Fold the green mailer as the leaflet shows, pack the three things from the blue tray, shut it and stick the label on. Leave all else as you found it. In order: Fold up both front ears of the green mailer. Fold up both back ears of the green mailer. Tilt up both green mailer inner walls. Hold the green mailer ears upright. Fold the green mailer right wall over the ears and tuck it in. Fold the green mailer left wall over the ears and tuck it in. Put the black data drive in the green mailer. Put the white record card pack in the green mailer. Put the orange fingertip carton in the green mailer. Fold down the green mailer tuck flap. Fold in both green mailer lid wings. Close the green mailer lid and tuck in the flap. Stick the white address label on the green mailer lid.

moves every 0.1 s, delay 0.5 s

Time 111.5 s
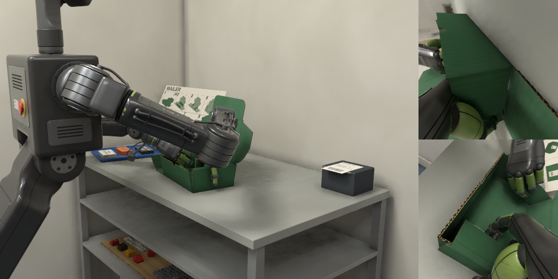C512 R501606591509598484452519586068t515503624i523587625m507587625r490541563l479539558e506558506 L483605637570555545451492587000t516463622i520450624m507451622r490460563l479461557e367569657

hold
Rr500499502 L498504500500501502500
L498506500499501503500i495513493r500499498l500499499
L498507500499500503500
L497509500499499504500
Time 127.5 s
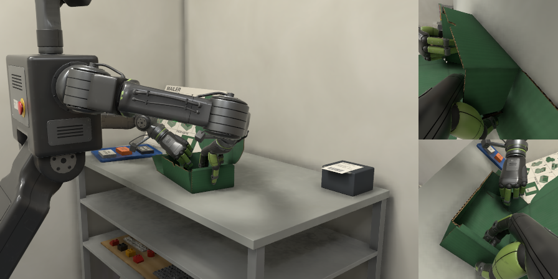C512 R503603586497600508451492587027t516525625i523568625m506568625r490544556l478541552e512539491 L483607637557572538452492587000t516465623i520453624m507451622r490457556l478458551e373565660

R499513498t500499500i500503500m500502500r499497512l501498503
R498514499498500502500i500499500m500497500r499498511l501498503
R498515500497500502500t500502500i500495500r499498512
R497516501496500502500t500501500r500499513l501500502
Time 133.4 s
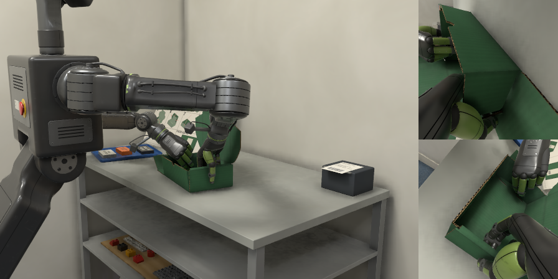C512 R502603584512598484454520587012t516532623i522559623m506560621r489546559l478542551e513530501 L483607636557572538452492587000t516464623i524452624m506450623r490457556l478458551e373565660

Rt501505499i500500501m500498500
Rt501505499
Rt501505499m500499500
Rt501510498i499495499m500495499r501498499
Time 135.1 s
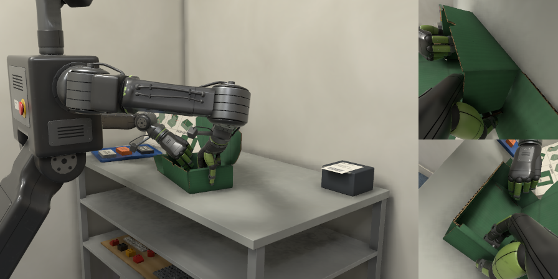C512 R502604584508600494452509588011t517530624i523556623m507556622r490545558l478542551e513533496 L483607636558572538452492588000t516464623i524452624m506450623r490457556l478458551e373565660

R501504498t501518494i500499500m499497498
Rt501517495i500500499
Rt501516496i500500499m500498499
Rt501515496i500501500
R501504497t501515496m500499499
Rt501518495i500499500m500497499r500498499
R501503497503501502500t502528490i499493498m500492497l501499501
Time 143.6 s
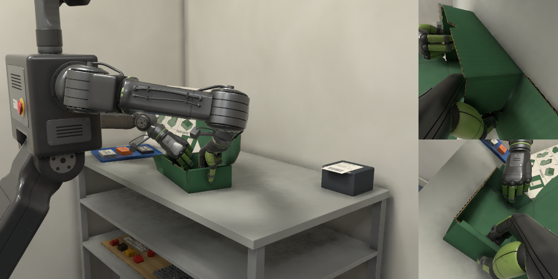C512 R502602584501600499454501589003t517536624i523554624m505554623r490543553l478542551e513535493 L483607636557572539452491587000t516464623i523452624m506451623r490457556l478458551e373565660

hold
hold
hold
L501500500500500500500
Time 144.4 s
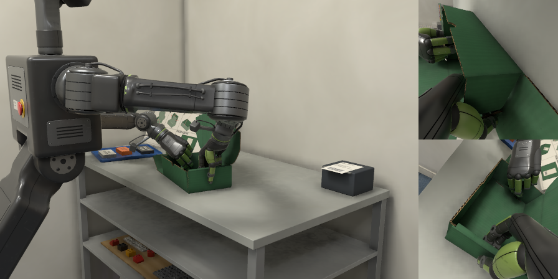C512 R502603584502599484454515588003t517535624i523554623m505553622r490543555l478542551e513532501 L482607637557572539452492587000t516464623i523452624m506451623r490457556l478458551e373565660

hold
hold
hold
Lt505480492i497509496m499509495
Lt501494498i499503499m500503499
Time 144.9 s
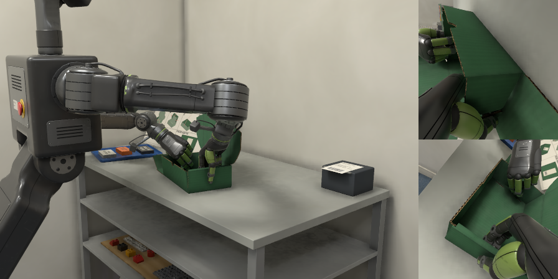C512 R502603584501599484454515588003t517535624i523554623m505553622r490543555l478542551e513532501 L483607636558572538452492587000t516464623i523452624m506451623r490457556l478458551e373565660

Lt500501500i500499500m500499500
Lt501503500i501497500m502497500
Lt501504500i501490501m501493500
Lt501510500i501486501m501484501r500501502l500501501
Lt500508501i500486501m501487502r500502506l501502505
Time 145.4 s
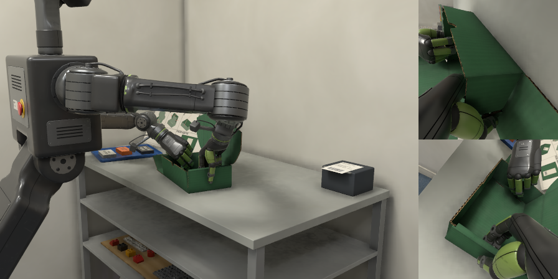C512 R502603584502599484454515588003t517535624i523554623m505553622r490543555l478542551e513532501 L483607636558572538452492588000t515464623i523451624m503450623r490457556l478458551e373565660

Lt499503501r500501504l500502504
Lr500501506l501502504
Lr500501505l501501505
Lt500499500m500499500l501500504
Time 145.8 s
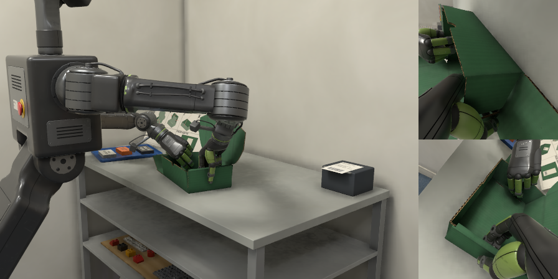C512 R502603584501599484454515588003t517535624i523554623m505553622r490543555l478542551e513532501 L483607637558572538452492587008t516468623i524445625m505445623r490457556l478458551e373565660

hold
Lr500500501
hold
hold
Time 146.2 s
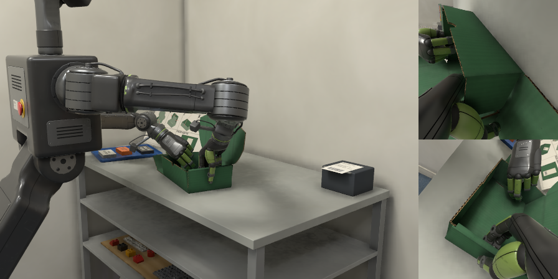C512 R502603584501599484454515588003t517535624i523554623m505553622r490543555l478542551e513532501 L483607636558572538452492587024t515474624i523434625m506434625r490459562l478461556e373565660

hold
hold
L502500500500499501500
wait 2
L501497499499500500500
L498483498495501500500
L496469498491502500500
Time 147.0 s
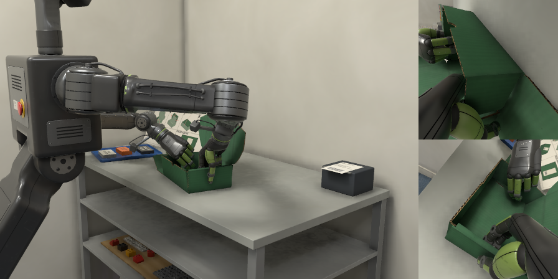C512 R502603584501599484454515588003t517535624i523554623m505553622r490543555l478542551e513532501 L483607636558572538452492587024t515473624i523434625m506434625r490460566l479461559e373565660

L495467498488502503500
L496471498488502508500
L496476498488501511500
L496479500488501512500t500503500i500497500m500497500
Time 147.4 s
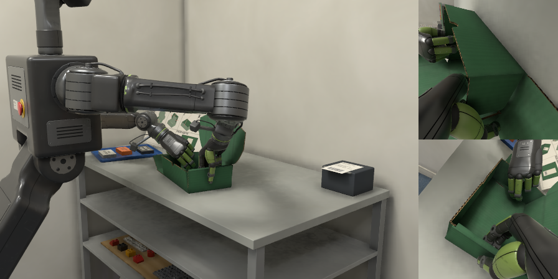C512 R502603584501599484454515588003t517535624i523554623m505553622r490543555l478542551e513532501 L483606636557573537452493587024t515473624i523434625m506433625r490460566l479461559e374565660

L494482504488501513500
L492486508488502513500
L491489512488502512500
L490492515489502512500
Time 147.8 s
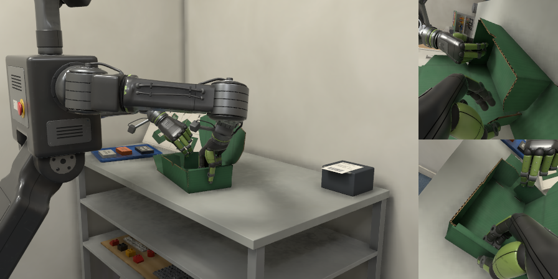C512 R502603584502599484454515588003t517535624i523554623m505553622r490543555l478542551e513532501 L480593635552582523454504589024t515473624i523434625m506433625r490460566l479461559e373559663

L490493516489502513500
L491494515489502512500
L495496509493501508500
hold
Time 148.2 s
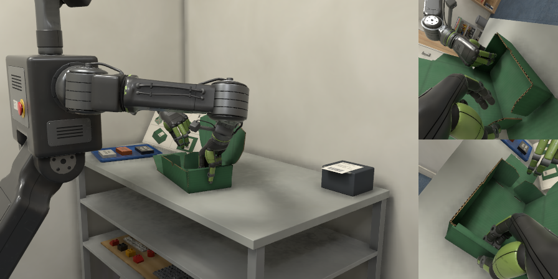C512 R502603584501599484454515588003t517535624i523554623m505553622r490543555l478542551e513532501 L476586637535593506454512588030t515476624i523431625m506431625r490460566l479461559e377555665

hold
L501500500501500500500
R500514496499500501500t502530486i498491496m500492497l500500499
R501514496502500503500t501523491i499494498m501495499
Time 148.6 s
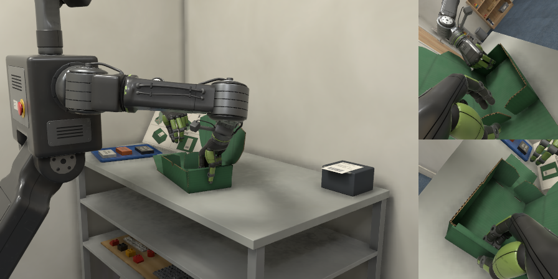C512 R502603584501599484454515588003t517535624i523554623m505553622r490543555l478542551e513532501 L471584643519598490454518587030t515476624i523431625m506431625r490460566l479461559e381552665

R501515495506500505500t500519493i499497499m501497500
R501516495508500506500t500516495i499498500m500499501
R501516496508500506500t499514496i499500500m500500501
R500517497505501505500t499513496
R499517498502501504500t499511496i500501500m500501500
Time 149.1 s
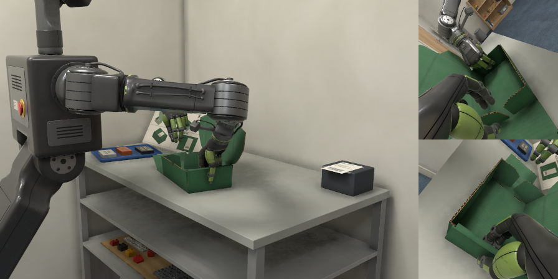C512 R502603584501599484454515588003t517535624i523554623m505553622r490543555l478542551e513532501 L471584643517598489454518587030t515476624i523431625m506431625r490460566l479461559e381552665

R498514499501500504500t499510497m500501500
R498508499501500503500t500508498l501500501
R498506498501500503500t500507498
R499507497t500507499r500499502
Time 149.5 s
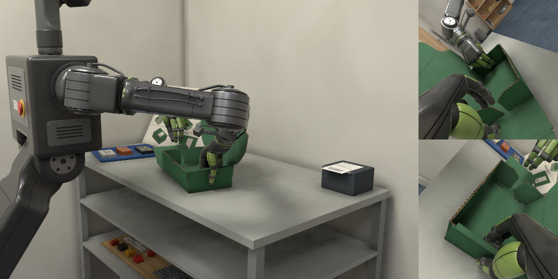C512 R502603584496600496453502588005t517533625i523554624m506553623r491543553l477542550e513536495 L471583643517598490454517587030t515476624i523431625m506431625r490460566l479461559e381552665

Rl501499501
R499506498500500501500t500506499
Rr500499502l501499501
hold
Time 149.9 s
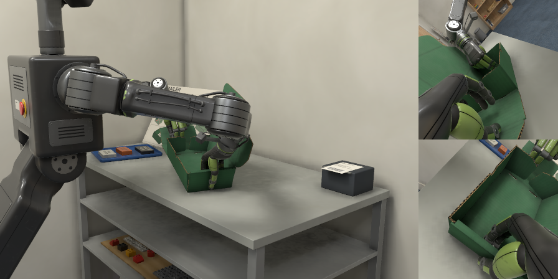C512 R502607584492600498453498588006t516534624i523556624m506555623r490543555l478542551e512539494 L471584644517598489454517587030t515476624i523431625m506431625r490460566l479461559e381552665

Rl500500501
hold
Rt501508498i500498500
R498505498497500499500t501511497i500496499m500497500
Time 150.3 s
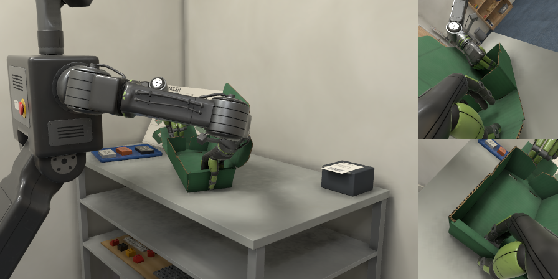C512 R502608584491600499453496588006t516534625i523556624m506555623r490544556l478541552e512540494 L471584644517598489454517587030t515476624i523431625m506431625r490460566l479461559e381552666

R498505498495500497500t501512496m500497499r500499500l500501499
R497505498493500496500r500499499
R497504498493500496500
R497504498493500496500
R497504498494500496500
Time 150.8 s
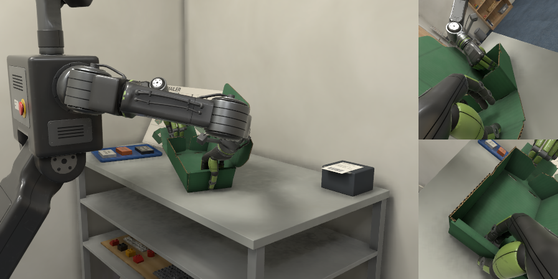C512 R502608585491600499453496588006t516534625i523556624m506555623r490544557l478541553e512540494 L471584644517598489454518587030t515476624i523431625m506431625r490460566l479461559e381552665

R497503498494500496500e501492511
R497503498494500495500
R498503499494500495500
R498502499494500496500
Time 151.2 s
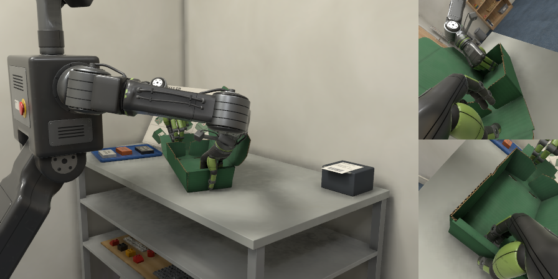C512 R502608585496600491453506588005t516535624i523556624m506555623r490543557l478542552e513537498 L471584644517598489454518587030t515476624i523431625m506431625r490460566l479461559e381552665

hold
hold
R500502498500498499500 L500498487498492499500t500499500
R501502498499496499500 L501497476497485498500t501493499i500503499m500503499
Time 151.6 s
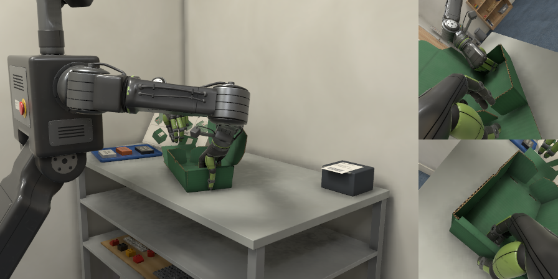C512 R502608585502598482454517587005t516534624i523556624m506554623r490543557l478542552e513534503 L471584644517598489454518587030t515476624i523431625m506431625r490460566l479461559e381552665

R502502498499495499500 L501497473496482498500t500497500i500503500m500503500
R502502499499495499500 L502497473496482499500t500492498i500504499m500503499r500500499l500500499
R503502499499495499500 L502497473496482498500t499499501i500502501m500503501r500500501l500500501
R503502498499495499500 L502497473496482498500t500494499i500502500m500503500r500500499l500500499e489498501
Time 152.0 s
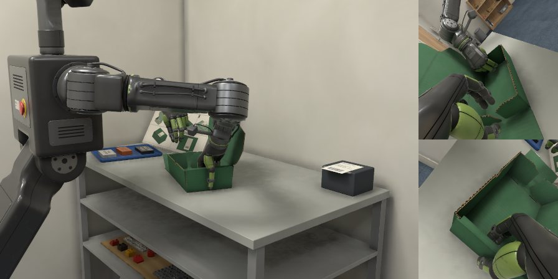C512 R501608585505597476454524586005t517534624i523556624m506554623r490543557l478542552e513532506 L471584644517598489454518587030t515476624i523431625m506431625r490460566l479461559e381552665

R503502498499495499500 L501497473496482498500t500500501i500502501m500503501r500500501l500500501
R503502498499495499500 L501497472496482498500t501495499i500504499m500503499r500500499l500500499
R502502499499495499500 L503497472496482498500t501486495i499508497m500507497r500500498l500500498
R502502499499495499500 L504498472496482498500t500499500i500502500m500502500r500501500l501500500
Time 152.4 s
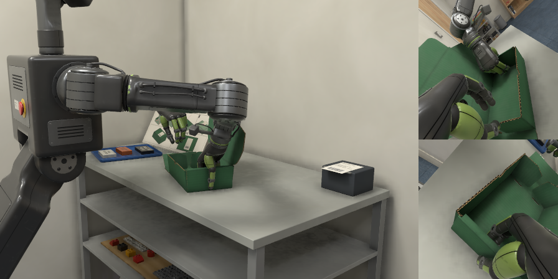C512 R502608585508597475449525582005t517535624i523556624m506554623r490543557l478542552e513532507 L472583633522597489434523572022t515471624i523434625m506433625r490460566l479461559e374553666

R502502498499495499500 L506498471497482497500t501493498i500504499m500504499r500500499l501500499
R502503498499496499500 L509499471498482496500t499505503i501500502m500501502r500500502l500500502
R501503498499497499500 L512500471498482495500t499502502i500502501m500503501l500500501
R501502498499497499500 L514501471499482495500t499502502i500502501m500502501
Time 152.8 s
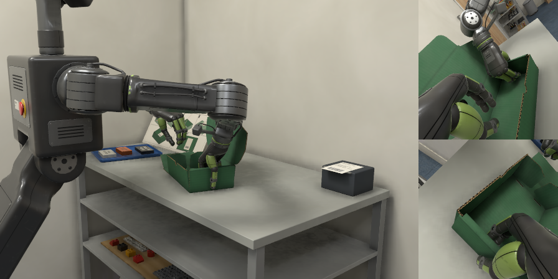C512 R503608585510596475444526579005t518535624i523556624m506554623r490543557l478542552e513533509 L473582622528596490418529550015t515467624i523437625m506437625r490460566l478461559e370553666

L516502470500482494500t500498501i500505500m500504500
R501503498 L518502469500482493500t500496500i500505500m500505500
Rt498511497i499495498m499500500r500501499l500500499 L519503468500482493500t500496500i500505500
L521503468501482494500t500496500
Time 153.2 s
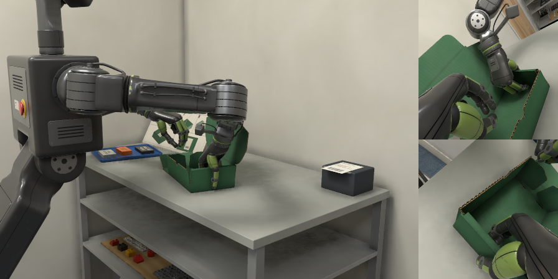C512 R504608585512596476439527575005t518534624i523557624m506554623r490543557l478542552e513533510 L475581609534594494410534526003t516460622i523442624m506442624r490460565l479461558e376562661

L521504468502482494500t501487495i498507497m499506497r500500498l500500499
L520505469502483493500t503475488i497513494m499512493r500500497l501500497
L516512474501486494500t504473487i496514494m499513493r500500497
L512517481501490495500t502483493i498509496m499508496r500500497l501499497
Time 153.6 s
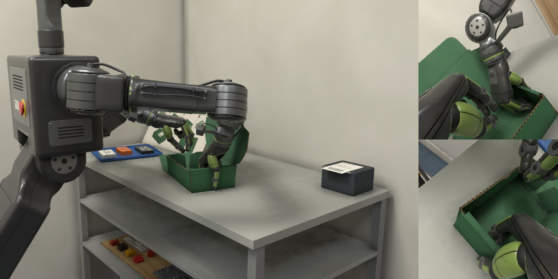C512 R505608585513596476438527574005t518535624i523557624m506554623r490543557l478542552e513533510 L483581597543590502410543500001t515461624i524446626m506446625r490460566l479461559e391578647

L506512490501494497500t501493497i500505498m499503499r500500497l501500497e505503486
Rt497510497 L502504497t500501500i503502500m500499501r500500497l500500498e503499497
L500500500r500500497l500500498
Lr500499498l500499499
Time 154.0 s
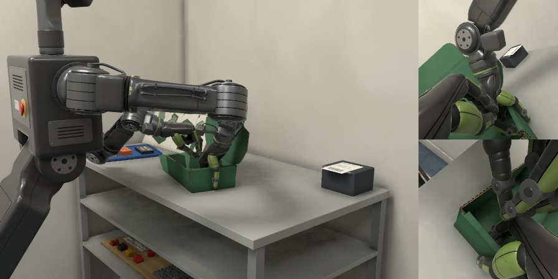C512 R505608585513596476438527574005t518535624i523557624m505554623r490544556l478542551e513533510 L492583583549586515417551477000t515455623i523449625m506449624r490460565l479461558e406589625

Li499501499
Li499501499r500499500
L498499501l500500501
Lr500499501
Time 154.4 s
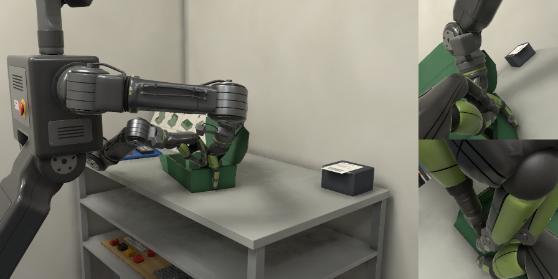C512 R505608585513596476438527574005t518535624i523558624m505554623r490544556l478542551e513533510 L496588578551584521422555469000t515456623i524449625m506449625r490460561l479461555e408591617

L498499501
hold
hold
Rt496509497i499493498m501499500 Li499502499
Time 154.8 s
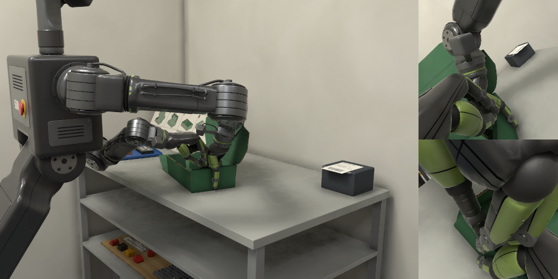C512 R505608585513596476438527574005t518535624i523557624m505554623r490544556l478542551e513533510 L496588578551584521422555470000t515457623i524449625m506449625r490459559l479460553e408591617

R500502499499501499500 L498499501500503500500t500498499
R500502499499505499500 L497499503500507500500
R500502500499507500500 L496499505500510500500
R499502500499507500500e500497500 L495500505500511500500
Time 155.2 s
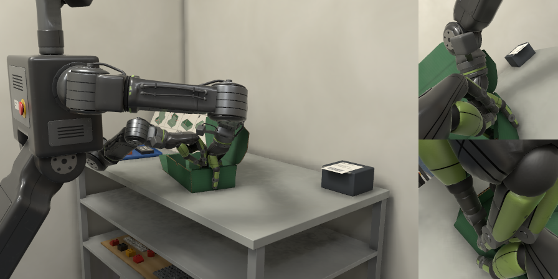C512 R505608585513596476438527574005t518535624i523557624m505554623r490544556l478542551e513533510 L495588578551584521422555470000t515457623i524449625m506449625r490458560l479460554e408591618

R499501500499506499500 L495501504500509500500
R499501500499504499500 L497503503499506500500m500501500
L498505501499503500500
L499506500500501500500
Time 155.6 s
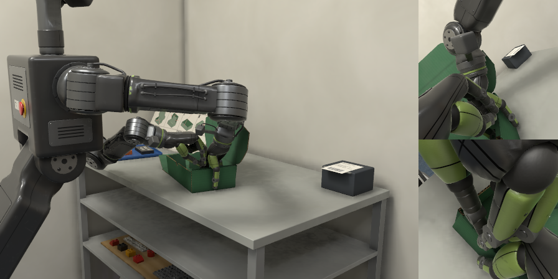C512 R505608585511596475442527577006t517535624i523557624m506554624r490544556l478542551e513533510 L495588579552584517420555475000t515457623i524449625m506449625r490458560l479460554e406591620

L499506501m500501499
Lt501488496i498508497m500506496l500500501
Lt502478489i496514494m499512492l501500500
Rt499510497i499494498 Lt503473485i495517492m499515491r499499498l500499498
